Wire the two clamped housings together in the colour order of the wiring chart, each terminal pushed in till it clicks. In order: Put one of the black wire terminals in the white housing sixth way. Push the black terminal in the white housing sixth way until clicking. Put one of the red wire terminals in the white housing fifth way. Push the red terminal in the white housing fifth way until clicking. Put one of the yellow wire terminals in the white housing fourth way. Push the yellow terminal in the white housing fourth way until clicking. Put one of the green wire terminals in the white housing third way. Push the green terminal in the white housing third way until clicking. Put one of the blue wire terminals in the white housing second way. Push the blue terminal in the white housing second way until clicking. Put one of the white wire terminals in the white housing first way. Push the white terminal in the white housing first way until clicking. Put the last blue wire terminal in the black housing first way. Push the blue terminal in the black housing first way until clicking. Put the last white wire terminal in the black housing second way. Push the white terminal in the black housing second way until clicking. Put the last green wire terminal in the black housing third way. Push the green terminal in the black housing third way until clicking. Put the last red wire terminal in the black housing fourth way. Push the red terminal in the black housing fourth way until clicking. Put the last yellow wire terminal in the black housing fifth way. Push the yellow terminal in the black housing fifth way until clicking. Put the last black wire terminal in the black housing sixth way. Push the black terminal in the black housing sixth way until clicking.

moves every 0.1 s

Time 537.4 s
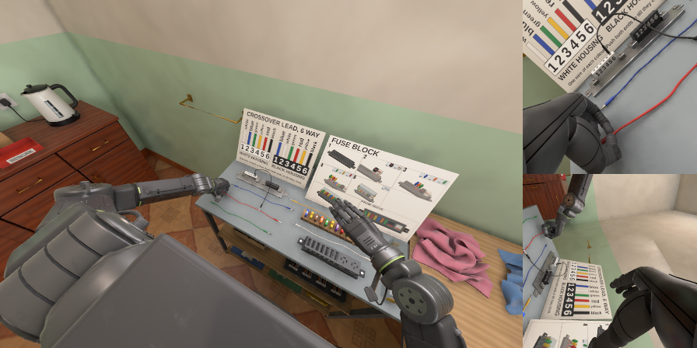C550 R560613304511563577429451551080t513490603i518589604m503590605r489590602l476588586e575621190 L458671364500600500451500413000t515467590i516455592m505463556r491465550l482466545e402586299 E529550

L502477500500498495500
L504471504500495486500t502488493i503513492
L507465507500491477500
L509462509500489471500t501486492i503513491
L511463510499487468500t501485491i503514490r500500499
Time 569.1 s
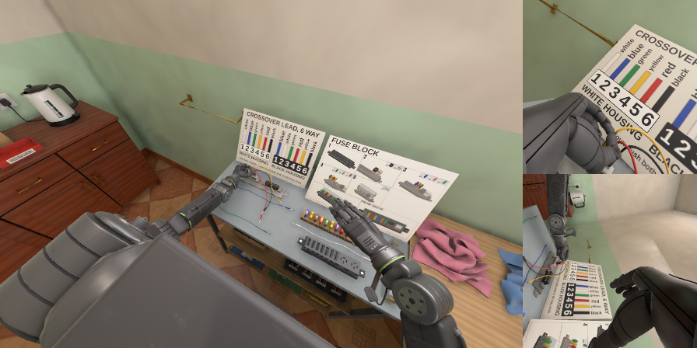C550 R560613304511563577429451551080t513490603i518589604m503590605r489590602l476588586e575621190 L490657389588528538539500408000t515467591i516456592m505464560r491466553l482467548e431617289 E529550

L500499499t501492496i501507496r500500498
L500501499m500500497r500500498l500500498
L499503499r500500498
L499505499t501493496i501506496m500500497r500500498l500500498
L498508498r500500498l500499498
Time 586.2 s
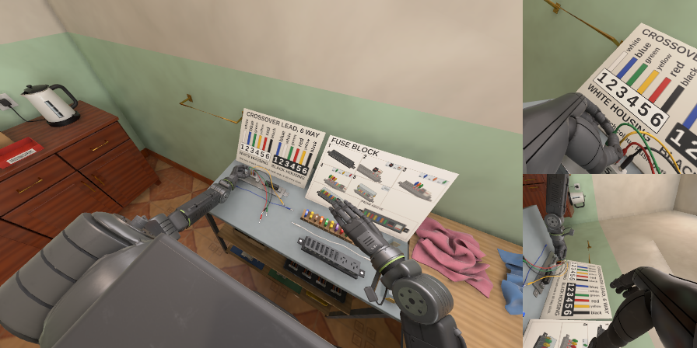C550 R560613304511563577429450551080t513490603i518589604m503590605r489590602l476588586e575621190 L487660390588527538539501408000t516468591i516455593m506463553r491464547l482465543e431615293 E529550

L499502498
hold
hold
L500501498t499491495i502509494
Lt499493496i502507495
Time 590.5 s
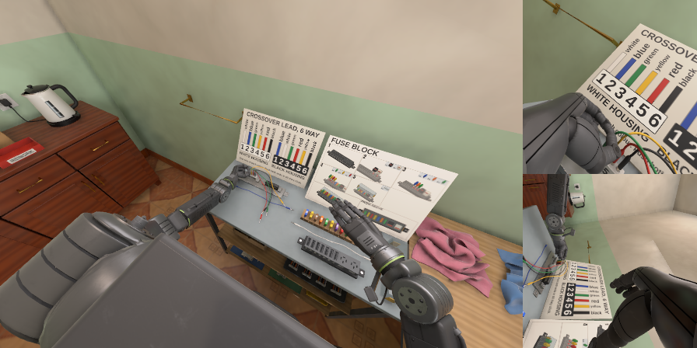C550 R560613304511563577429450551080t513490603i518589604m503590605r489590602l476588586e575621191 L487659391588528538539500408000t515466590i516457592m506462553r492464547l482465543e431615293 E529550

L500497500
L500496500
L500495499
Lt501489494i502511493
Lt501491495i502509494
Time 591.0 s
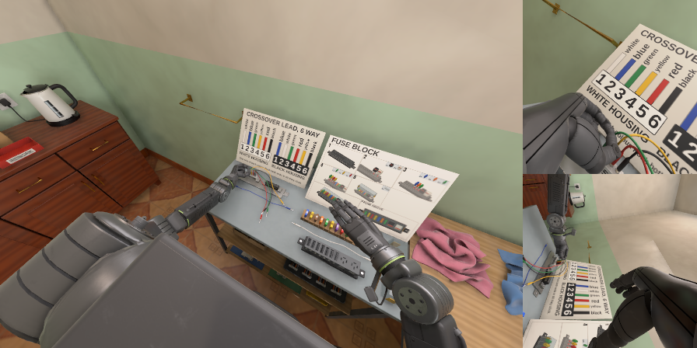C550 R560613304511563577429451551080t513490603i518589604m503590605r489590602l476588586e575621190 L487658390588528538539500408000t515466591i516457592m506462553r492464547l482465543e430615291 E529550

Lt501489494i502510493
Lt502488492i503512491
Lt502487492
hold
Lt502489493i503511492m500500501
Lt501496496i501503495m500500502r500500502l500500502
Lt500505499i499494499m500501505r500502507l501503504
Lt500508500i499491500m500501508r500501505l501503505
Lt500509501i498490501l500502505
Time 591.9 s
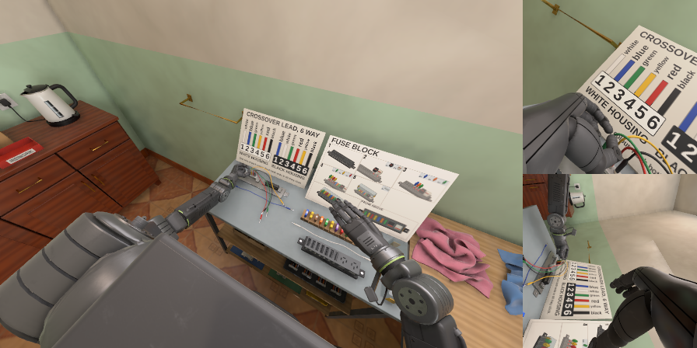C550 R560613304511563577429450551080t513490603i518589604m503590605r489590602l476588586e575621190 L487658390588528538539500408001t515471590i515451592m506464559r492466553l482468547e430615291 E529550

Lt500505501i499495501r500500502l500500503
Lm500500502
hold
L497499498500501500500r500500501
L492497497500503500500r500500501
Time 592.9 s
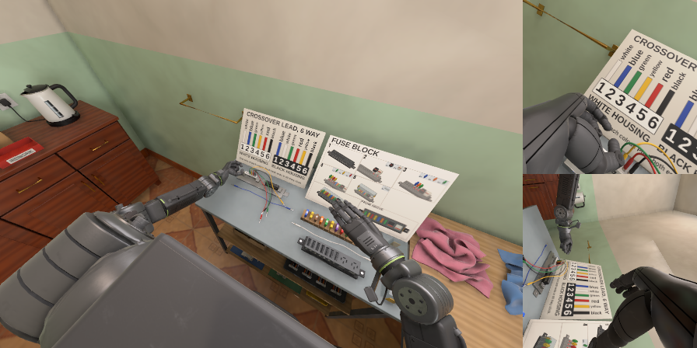C550 R560613304511563577429450551080t513490603i518589604m503590605r489590602l476588586e575621190 L478652387590536523524502403006t515474591i515447592m506464562r492466555l482467550e417605296 E529550

L473474488502518526500
L480480488506516530500
L487484488509514532500
L491488488511513533500
L494490488512512533500
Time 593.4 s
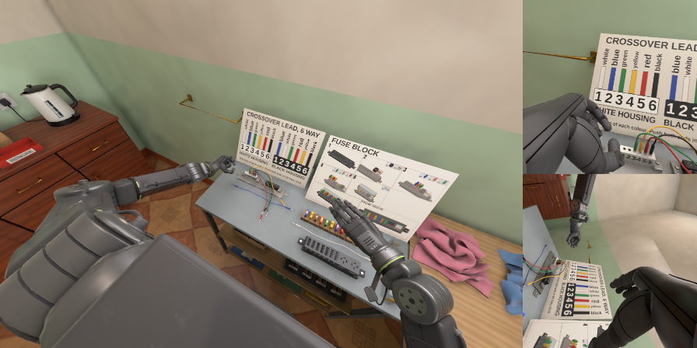C550 R560613304511563577429451551080t513490603i518589604m503590605r489590602l476588586e575621190 L471646383571569512501516401006t515474591i515447592m506464562r492466555l482467550e403586300 E529550

L495493488513511533500
L497495489513511533500
L497498488513511533500e494488501
L497502488513511533500e497490503
L497510486514510532500e499497501
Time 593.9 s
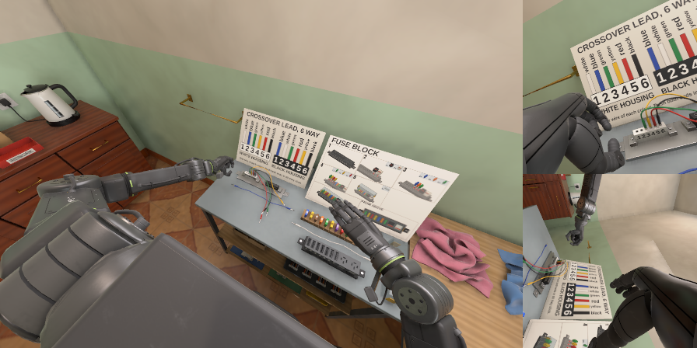C550 R560613304511563577429451551080t513490603i518589604m503590605r489590602l476588586e575621190 L468647379536592518476528407006t515474591i515447592m506464562r492466555l482467550e400581300 E529550

L497519486514510532500e503507499
L497529486513509529500
L497536487511508526500
L497533489508506519500
L498522492
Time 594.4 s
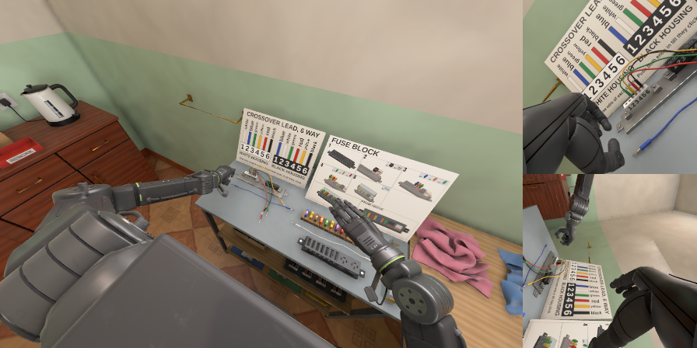C550 R560613304511563577429451551080t513490603i518589604m503590605r489590602l476588586e575621190 L466658375505595530455529415006t515474591i515447592m506464562r492466555l482467550e402587299 E529550

L499510495502502505500
hold
L500500499500500501500
hold
hold
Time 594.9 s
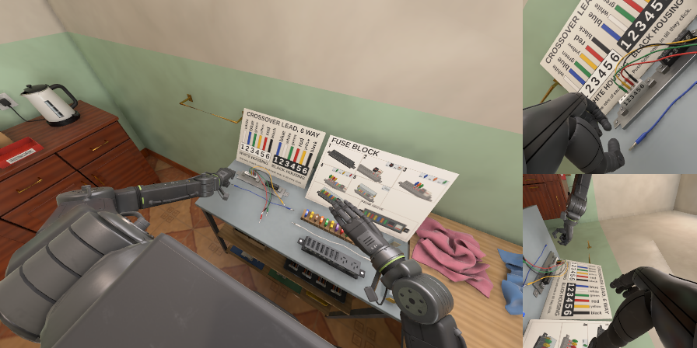C550 R560613304511563577429451551080t513490603i518589604m503590605r489590602l476588586e575621190 L465660374502595531454528416006t515474591i515447592m506464562r492466555l482467550e403589298 E529550

L507509502490499501500
L512518504480499501500t500497499i500503499
L515525507475498502500t500499500i500501500
L514526507476498502500
L510523504483499501500
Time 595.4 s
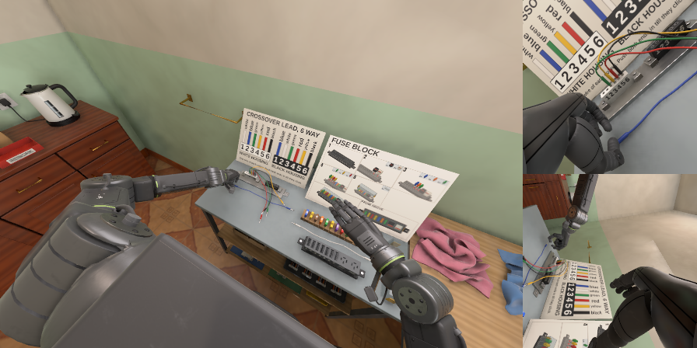C550 R560613304511563577429451551080t513490603i518589604m503590605r489590602l476588586e575621190 L469669375500600506455506411004t515473590i515448592m506464562r492466555l482467550e410589307 E529550

L506519501
L503515499496500500500
L502511499
L501507499
hold
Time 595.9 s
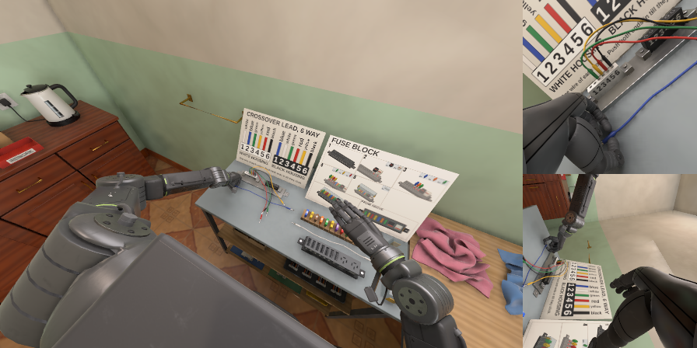C550 R560613304511563577429451551080t513490603i518589604m503590605r489590602l476588586e575621190 L471674376500600500455500411004t515473590i515448592m506464562r492466555l482467550e415591310 E529550

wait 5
L501500498
hold
hold
hold
L500501499
hold
Li500499500
L500501499
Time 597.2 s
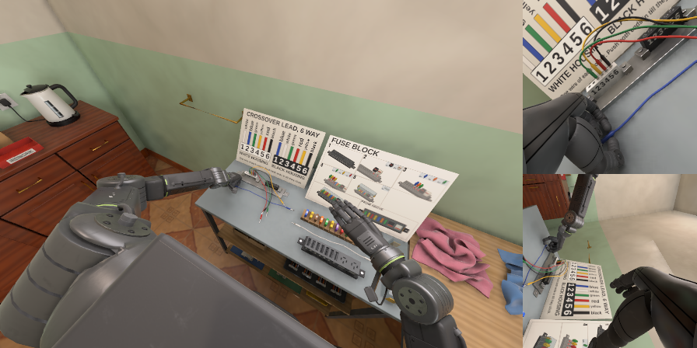C550 R560613304511563577429451551080t513490603i518589604m503590605r489590602l476588586e575621190 L471675376500600500455500410004t515473590i515448591m506464562r492466555l482467550e415591310 E529550

hold
hold
Lt500496500i500504501
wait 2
Lt500497500i500504500
Li501504500
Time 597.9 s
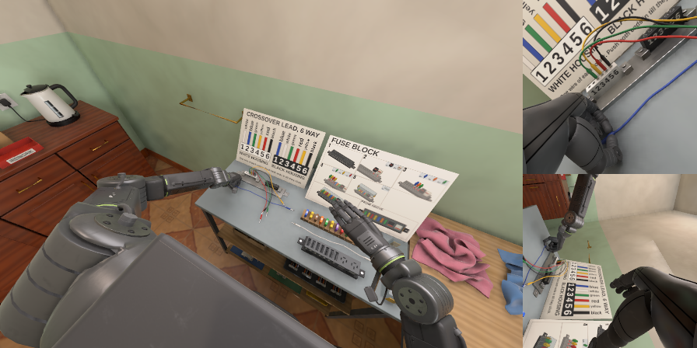C550 R560613304511563577429450551080t513490603i518589604m503590605r489590602l476588586e575621190 L471675376500600500455500410000t515469590i515453591m506464562r492466555l482467550e415591310 E529550

Lt500497500
Lt500500499i500501500
Lt500498498i500502498m500500498r500500498l500500498
Lm500500497
Lt501496498i501503499r500500498l501500498
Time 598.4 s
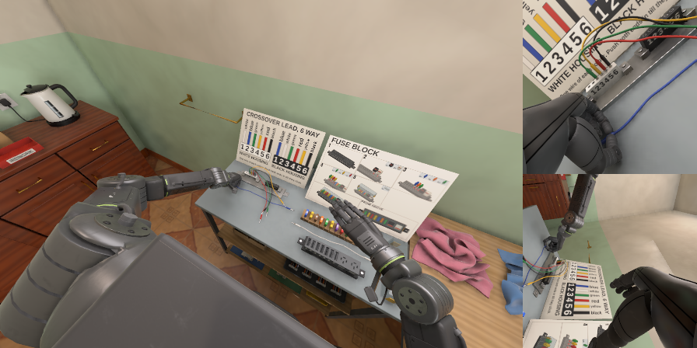C550 R560613304511563577429451551080t513490603i518589604m503590605r489590602l476588586e575621190 L471675376500600500455500410000t515468590i516454590m506463560r492466554l482467548e415591309 E529550

Lm500500497r500500498l501499498
Lm500500497r500500498
Lt500497499i500503499r500500498l500500498
Lm500500497r500500498l500500498
L500500499t500495498i500505498r500500498
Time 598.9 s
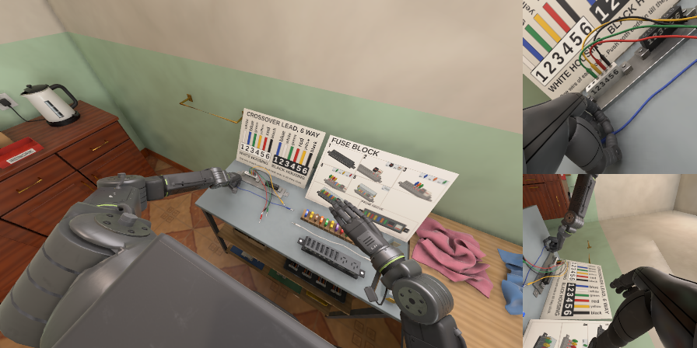C550 R560613304511563577429451551080t513490603i518589604m503590605r489590602l476588586e575621190 L471675376500600500455500410000t515468589i516454591m506463556r492466551l482467546e415591310 E529550

L500496499t502488493i502512493r499499499l500499499
L500492499t503481487i504518487r499499499
L500488499t504479485i505519484m500499499r500499499l500499499
L500486499i505519484r500499498
L500483499t504479485m500499498l500499499
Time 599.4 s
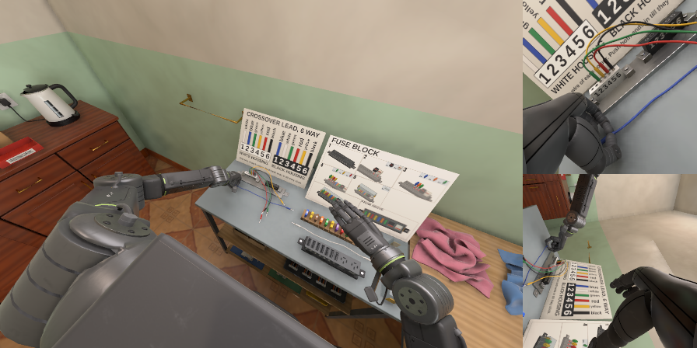C550 R560613304511563577429451551080t513490603i518589604m503590605r489590602l476588586e575621190 L471672375500600500455500410000t515467589i516455591m506463554r492465549l482465544e414590309 E529550

L497482499500499499500
L486483498500497495500r500499499l500500499
L470486497501493489500
L451487495502488482500
L436487493503484477500
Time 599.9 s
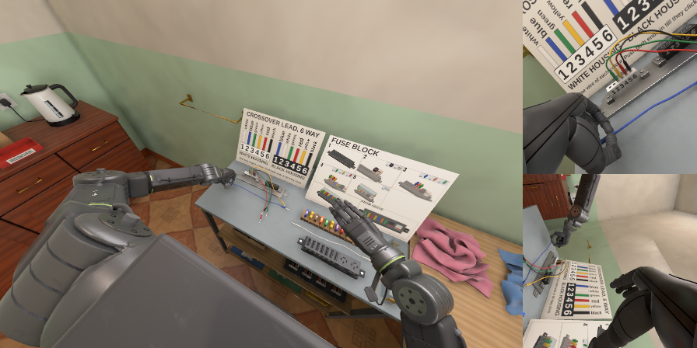C550 R560613304511563577429450551080t513490603i518589604m503590605r489590602l476588586e575621190 L463666375509600502462505408000t515467590i516455591m506462553r492464547l482465543e406584306 E529550

L430485491503482473500
L430484491503481471500
L437481493503481470500
L447479496504480470500
L465474500504479470500
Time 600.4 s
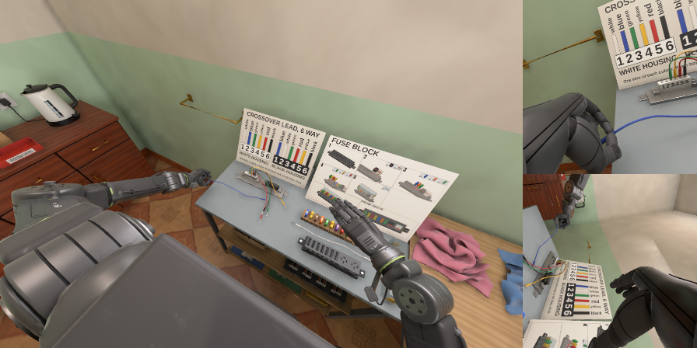C550 R560613304511563577429451551080t513490603i518589604m503590605r489590602l476588586e575621190 L440659373545589512491518402000t515467590i516455591m506462553r492464547l482465543e394579292 E529550

L485472503504479470500
L506473507502479470500
L523477511500480469500
L536482514497481468500
L544488515496482468500
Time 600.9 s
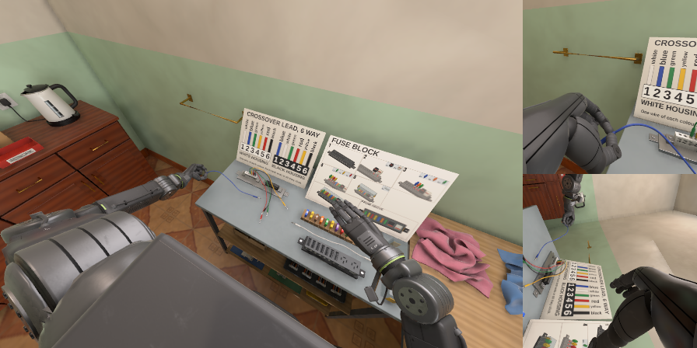C550 R560613304511563577429451551080t513490603i518589604m503590605r489590602l476588586e575621190 L442649377571564530526516405000t515467590i516455591m506462553r492464547l482465543e395589281 E529550

L549492516494483468500
L553495516494483468500
L555497516493484468500
L556499516494483468500
L555503516496482469500
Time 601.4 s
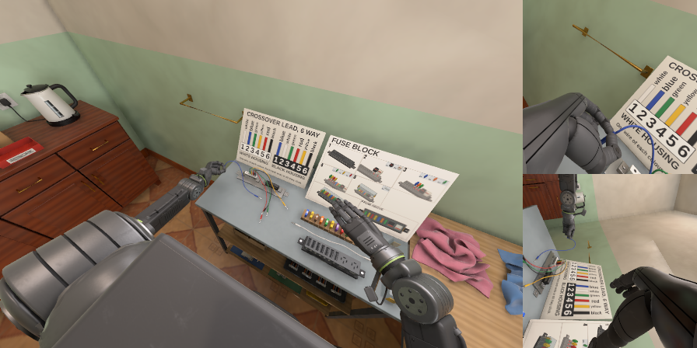C550 R560613304511563577429451551080t513490603i518589604m503590605r489590602l476588586e575621190 L462646385584532545549491414000t515467590i516455591m506462553r492464547l482465543e414611277 E529550

L553506516499480470500
L547512514503478475500
L540517511507477480500
L530521507509477486500
L521522504510479491500
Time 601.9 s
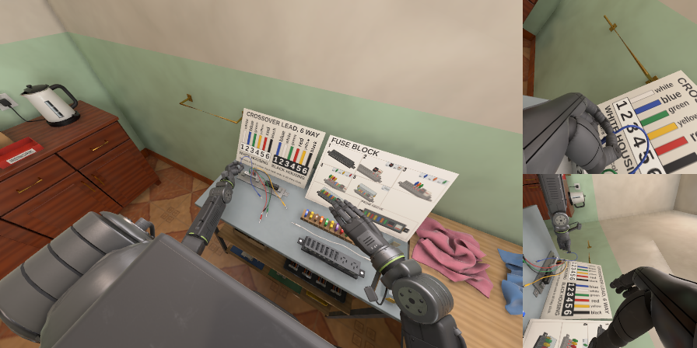C550 R560613304511563577429451551080t513490603i518589604m503590605r489590602l476588586e575621190 L479650392573501568566475429000t515467590i516455591m506462553r492464547l482465543e450626274 E529550

L513520502509482495500
L509516501507485497500t503479484i505520483
hold
hold
L500501499501498500500
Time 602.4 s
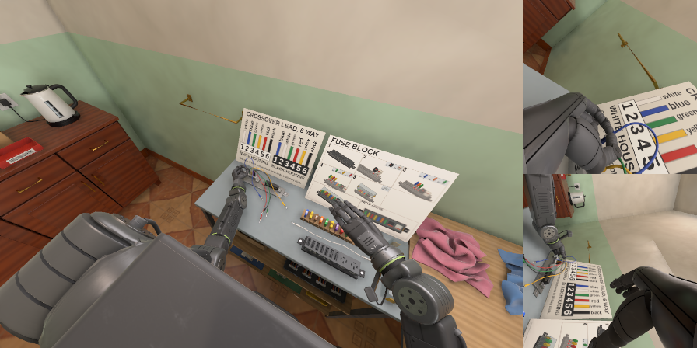C550 R560613304511563577429450551080t513490603i518589604m503590605r489590602l476588586e575621190 L483655393560491580577477440000t515466590i516455591m506462553r492464547l482465543e464626277 E529550

hold
hold
hold
hold
hold
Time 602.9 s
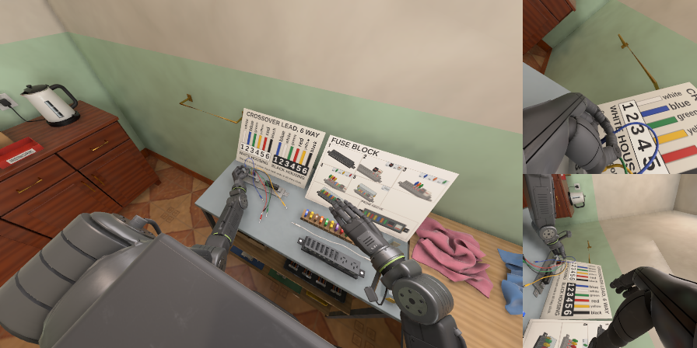C550 R560613304511563577429450551080t513490603i518589604m503590605r489590602l476588586e575621190 L483655393559491580577477440000t515466590i516455591m506462553r492464547l482465543e465626278 E529550

hold
hold
hold
L502501501
L503503503
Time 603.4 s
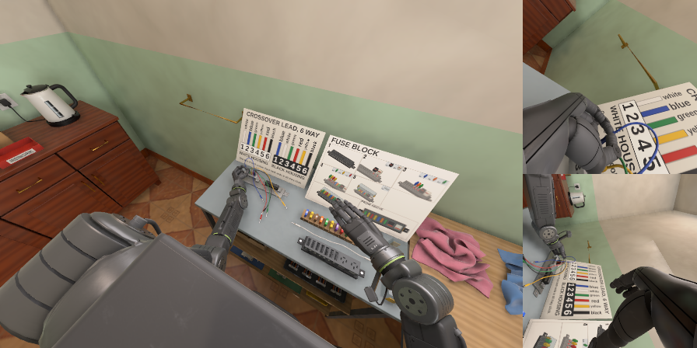C550 R560613304511563577429450551080t513490603i518589604m503590605r489590602l476588586e575621190 L483656393559491580577477440000t515466590i516455591m506462553r492464547l482465543e465625278 E529550

L503504503
L502505501
L501504500
L500504499
L500503499
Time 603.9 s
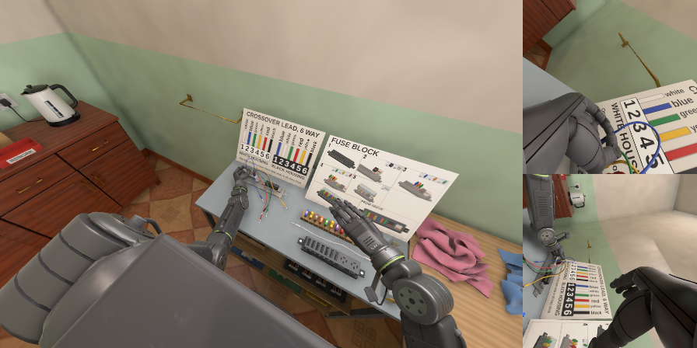C550 R560613304511563577429450551080t513490603i518589604m503590605r489590602l476588586e575621190 L484658394559491580577477440000t515466590i516455591m506462553r492464547l482465543e465625280 E529550

L500503499
L500503499
hold
hold
hold
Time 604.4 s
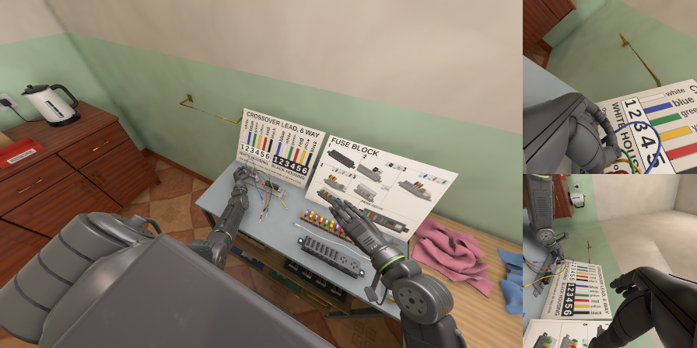C550 R560613304511563577429450551080t513490603i518589604m503590605r489590602l476588586e575621191 L484658394559491580577478440000t515466590i516455591m506462553r492464547l482465543e465625281 E529550

hold
hold
hold
hold
hold
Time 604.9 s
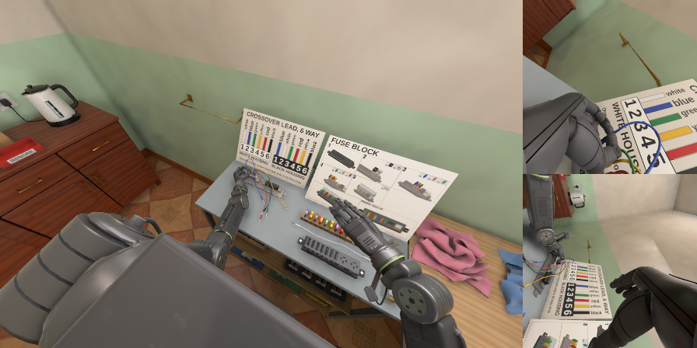C550 R560613304511563577429450551080t513490603i518589604m503590605r489590602l476588586e575621191 L484658394559491580577478440000t515466590i516455591m506462553r492464547l482465543e465625281 E529550

hold
hold
L500502499500501501500t503480486i505519485
L500502499500503502500t502483489i504517488
L499502499499508506500t502485491i503515490
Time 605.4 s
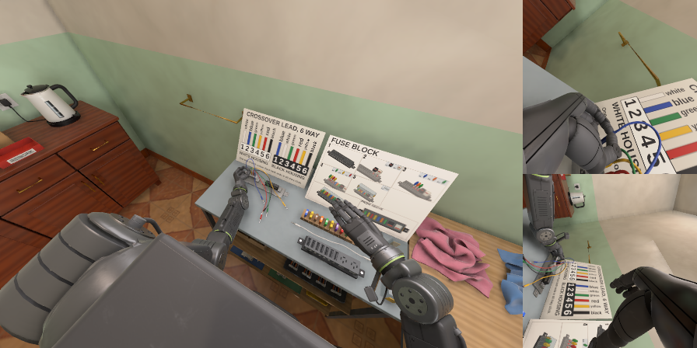C550 R560613304511563577429450551080t513490603i518589604m503590605r489590602l476588586e575621191 L484658394560491579577478440000t516466590i516455591m506462553r492464547l482465543e464625281 E529550

L499501498499513510500t501486492i503514491
L499501498498518515500t501487492i503513492
L499500497498522518500t500489493i502511493
L499500497498525520500t500491494i502510494
L498500497498527521500t500490494m500500501
